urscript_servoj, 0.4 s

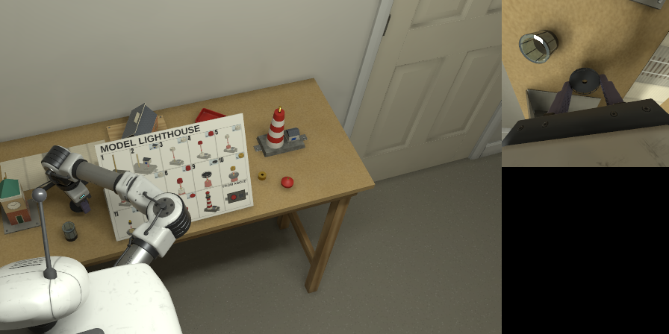R joints 60 102 -97 105 -87 83 -70, 742 -92 51, 6 -12 -99, 91 42 0, 52. Torso joints 634. Base. Camera -315 -121 1548, 55 -26 -79, -34 -94 7
servoj([1.0406, 1.7846, -1.6910, 1.8324, -1.5172, 1.4447, -1.2199])
rq_move(135)
set_torso([0.634])
set_base([0.000, 0.000, 0.0000])

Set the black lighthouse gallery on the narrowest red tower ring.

servoj([1.2533, 1.9052, -1.5286, 2.0249, -1.3640, 1.5259, -1.0667])
rq_move(153)
set_base([0.000, 0.000, -0.0001])
